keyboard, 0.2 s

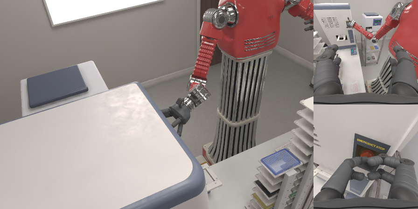R -55 752 781, -74 27 -61, -67 -23 71, 0, tips 0 -1 147, 18 11 108, -18 11 108, -18 -12 108. L 698 577 1194, -94 28 -18, -18 1 98, 126, tips 18 74 147, 18 -74 147, -18 -74 147, -18 74 147. Camera 2047, -6 62 78, 100 9 0

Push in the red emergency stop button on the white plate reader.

R> a5 s2
